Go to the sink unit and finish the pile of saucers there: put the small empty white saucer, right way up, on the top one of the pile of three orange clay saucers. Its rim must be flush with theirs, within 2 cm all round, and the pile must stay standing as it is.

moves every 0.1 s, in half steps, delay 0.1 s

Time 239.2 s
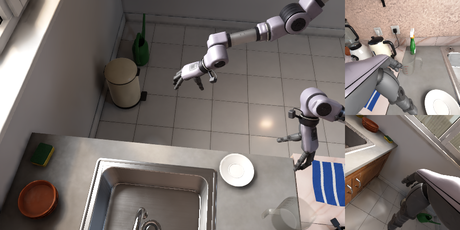C559 R520769453500600500401500511096t515488623i526605624m505606625r484606622l460602603e617694479 L608750364460591492458490590096t515512623i526395624m505394625r484394622l460398603e691704359

hold
B499495499
B497483497
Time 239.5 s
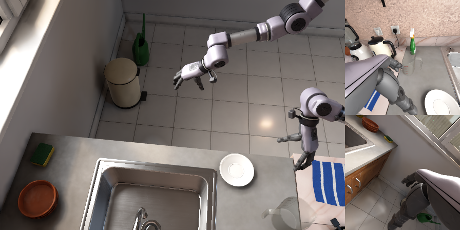C559 R520769453500600500401500511096t515488623i526605624m505606625r484606622l460602603e617694479 L608750364460591492458490590096t515512623i526395624m505394625r484394622l460398603e691704359

B494468495
B492455493
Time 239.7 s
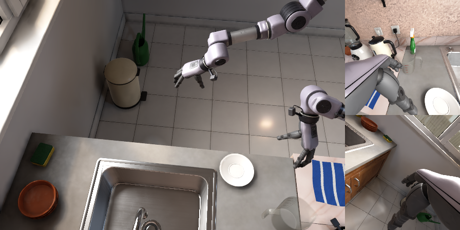C559 R521769458500600500401500512096t515488623i526605624m505606625r484606622l460602603e618694482 L608750368460591492458490590096t515512623i526395624m505394625r484394622l460398603e692704362

B491448492
B490447492
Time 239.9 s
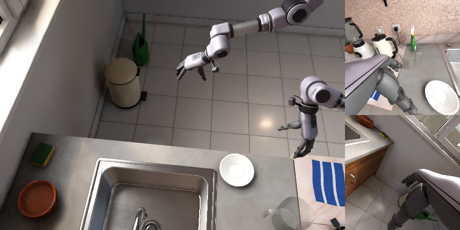C559 R524769470500600500401500513096t515488623i526605624m505606625r484606622l460602603e621694491 L611750379460591493459490591096t515512623i526395624m505394625r484394622l460398603e694704370

B491455493
B494467494
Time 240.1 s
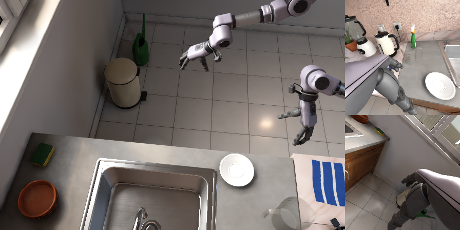C559 R528769484500600500401500514096t515488623i526605624m505606625r484606622l460602603e625694503 L613750392460591493460490591096t515512623i526395624m505394625r484394622l460398603e696704382

B497483497
hold
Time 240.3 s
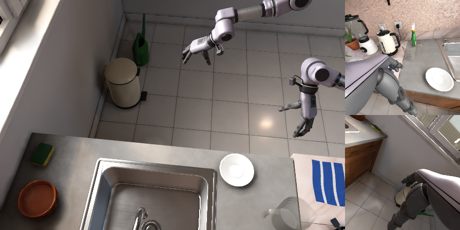C559 R530769492500600500401500515096t515488623i526605624m505606625r484606622l460602603e628694512 L615751399460591493461490592096t515512623i526395624m505394625r484394622l460398603e698704389

hold
hold
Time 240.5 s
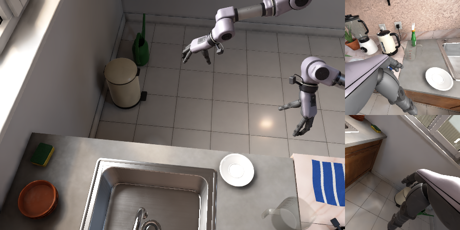C559 R530769491500600500401500515096t515488623i526605624m505606625r484606622l460602603e629694513 L615750399460591493461490592096t515512623i526395624m505394625r484394622l460398603e699704391

hold
hold
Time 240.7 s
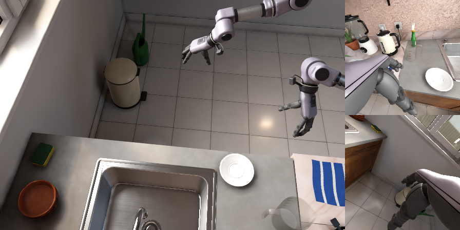C559 R530769491500600500401500515096t515488623i526605624m505606625r484606622l460602603e629694513 L615750398460591493461490592096t515512623i526395624m505394625r484394622l460398603e698704390

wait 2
Lr501511501l501502501
Lr504542494l505524507
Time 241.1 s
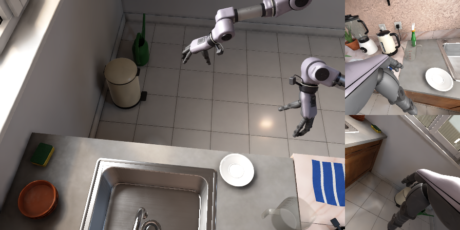C559 R530769491500600500401500515096t515488623i526605624m505606625r484606622l460602603e629694513 L615750398460591493461490592096t515512623i526395624m505394625r484394622l460398603e698704390

Lr505564467l511553495
Lr504553447l512561468
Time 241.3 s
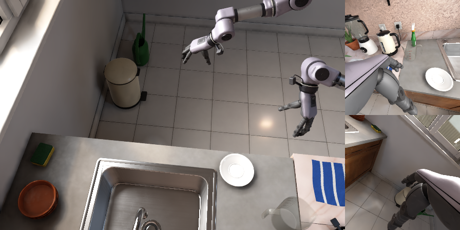C559 R530769491500600500401500515096t515488623i526605624m505606625r484606622l460602603e629694513 L615750398460591493461490592096t515512623i526395624m505394625r486421621l463411608e698704390

Lr501525456l508541453
Lr500504477l502512464
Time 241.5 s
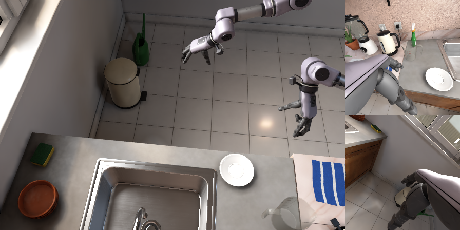C559 R530769491500600500401500515096t515488623i526605624m505606625r484606622l460602603e629694513 L615750398460591493461490592096t515512623i526395624m505394625r489460582l473459588e698704390

Lr500501493l499499483
Lr500500495l500499494
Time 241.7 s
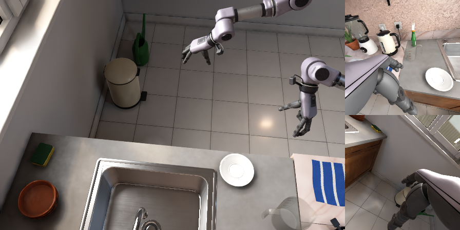C559 R530769491500600500401500515096t515488623i526605624m505606625r484606622l460602603e629694513 L615750398460591493461490592096t515512623i526395624m505394625r489460571l473463564e698704390

R499502510 L494500498498502502500t500497501i500503501m500504500l500500496
R501506524502502500500 L484498495496504504500t500493501i499507501m500507500
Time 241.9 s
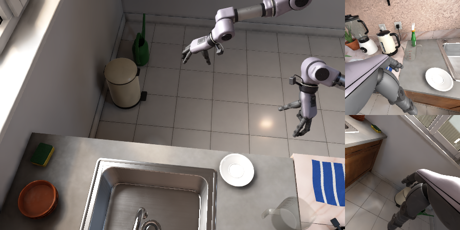C559 R530769491500600500401500515096t515488623i526605624m505606625r484606622l460602603e629694513 L615750398460591493461490592096t515512623i526395624m505394625r489461568l473462561e698704390

R502512542506504498500 L474498493494508508500t500490501i499510501m500510500
R501516558508504498500 L465496488491510512500t500489501i499511500m500511500
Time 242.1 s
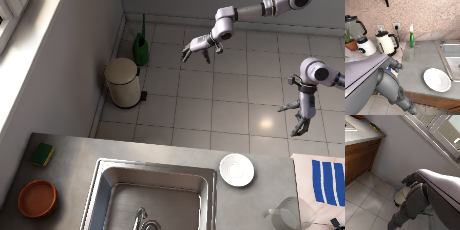C559 R530770494500600501401500516096t515488623i526605624m505606625r484606622l460602603e629694514 L612750398458590492464491593093t515508624i525400626m505399625r489460567l473462560e698704391

R504518572508506500500 L457494486489514513500t500489500i499510500m500511500
R508522584510508501500 L451492486487516515500t500489500i499510500m500511500
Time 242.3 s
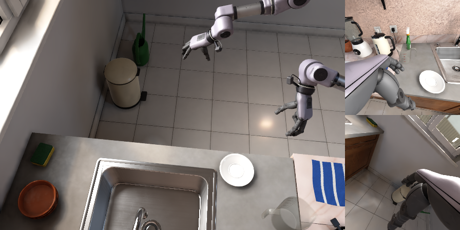C559 R530771501501600504402500517096t515488623i526605624m505606625r484606622l460602603e629695516 L608750396454588491468492594080t515501625i525407626m505406625r489460567l473462559e697704391

R514526589510508499500 L449490485485516517500t500489500i499510500m500511500
R520528587510506499500 L449488487483518515500t500489500i499510500m500511500
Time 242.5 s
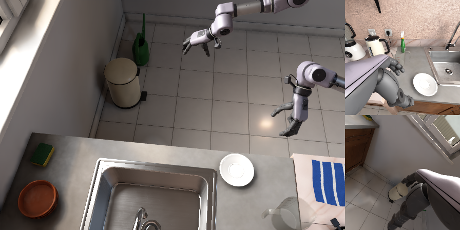C559 R532774511501600508402499521096t515488623i526605624m505606625r484606622l460602603e630696520 L602749394448585490474496597066t515494624i524413626m505412625r489460567l473462559e696705390

R528530586510506501500 L451486487483518513500t500489500i499510500m500512500
R536534580510506501500 L452484490483518515500t500490500i499511500m500512500
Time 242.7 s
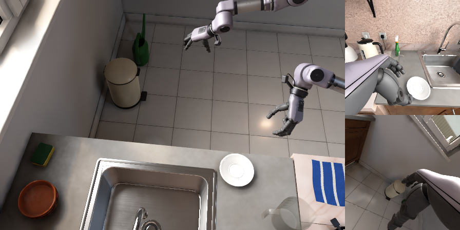C559 R534777521501599511403499523096t515488623i526605624m505606625r484606622l460602603e632698524 L597747393443581489481501598054t515488625i524419626m505419625r489460567l473462559e695705391

R549538571510506503500 L452482492483518515500t500491500i499511500m500512500
R559542559508504504500 L456484494483518513500t500491500i499512500m500511500
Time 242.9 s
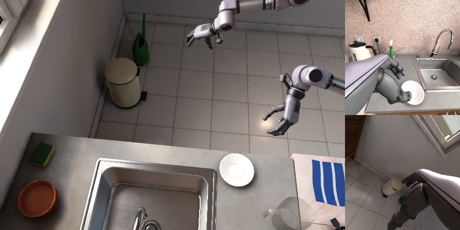C559 R538781529501599515403498525096t515488623i526605624m505606625r484606622l460602603e635701528 L591745392438577488488506599040t515482625i523426626m505427625r489460567l473462559e694706391

R574546540506502504500 L456482494481518511500t500490500i499506500m500505500
R579544520504500504500 L460482496481518511500t500499499i500502499
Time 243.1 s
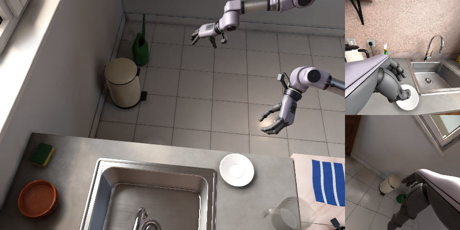C559 R545785535500598518404495526096t515488623i526605624m505606625r484606622l460602603e642705530 L586743391434574487494512599028t515477625i522433626m505434625r489460567l473462559e693706392

R580538502502500504500 L462482496483518511500t500492498i499506498m500505498r500499498l500500499
R571528490500500504500 L470486498486514509500t500499500i500502500m500502500r500500499l500500501
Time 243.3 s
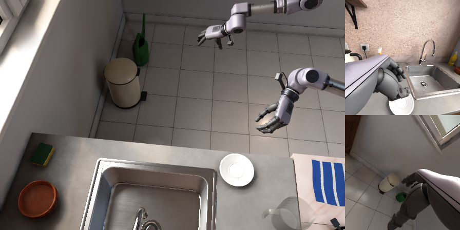C559 R554790537498598519404493526096t515488623i526605624m505606625r484606622l460602603e651709530 L582741391430570487500519598025t515474624i522434625m505434625r489460567l473462559e692707392

R555520485500498504500 L474488501488512507500t500497500i500501500m500501500l500500501
R541514486498498504500 L482490501492508504500t501490498i500504499m500504499r500500498l500500499
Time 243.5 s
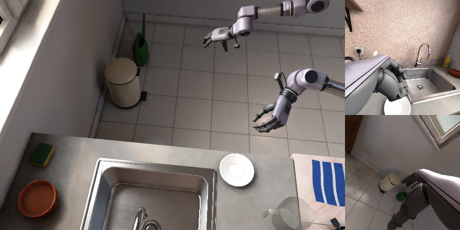C559 R561793535496598518404492526096t515488623i526605624m505606625r484606622l460602603e659712529 L578739391427567487504524597019t515471624i522437625m505437625r489460565l473462559e692707392

R522506491 L490494499494504502500t500500501i500499500m500499500r500500501l500500499
R508502496 L496498500498502502500t500501501r500500501
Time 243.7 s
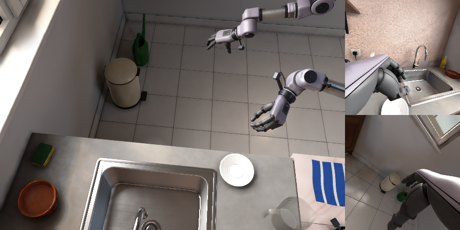C559 R565794534495598517404491525096t515488623i526605624m505606625r484606622l460602603e664713528 L576738391426566487507526596014t516467623i522438624m505438624r489460565l473462559e691707392

Ll500500501
hold
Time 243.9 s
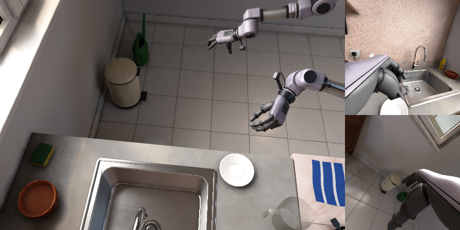C559 R565794534495598517404491525096t515488623i526605624m505606625r484606622l460602603e666713528 L576738391426566487507527596018t515469624i522436625m505436625r489460566l473462559e691707392

L500500500
L498500500
L494496500496502502500
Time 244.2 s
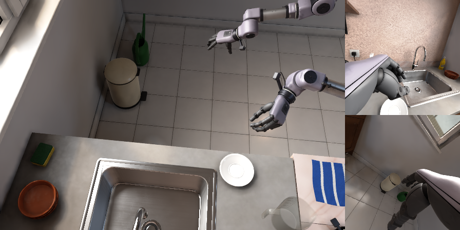C559 R565794534495598517404491525096t515488623i526605624m505606625r484606622l460602603e665713528 L576738391426566487507527596020t515470625i522436625m505436625r489460566l473462560e691707392

L486492501492508504500
L478488505488512505500
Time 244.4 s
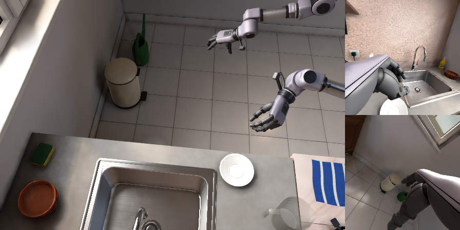C559 R565794533495598517404491525096t515488623i526605624m505606625r484606622l460602603e665713528 L576738390425565487508528596020t515470625i522436625m505436625r489460566l473462560e691707392

L470484506482516507500
L461480510476522507500
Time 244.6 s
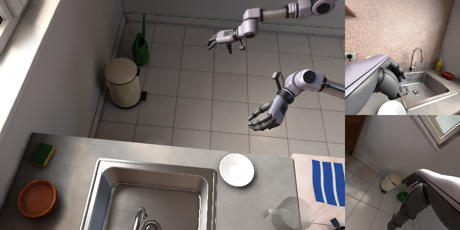C559 R565794533495598517404491525096t515488623i526605624m505606625r484606622l460602603e665713528 L573737391423563488511532594020t515470625i522436625m505436625r489460566l473462560e691708392

L455476514472526509500
L451472520465532510500
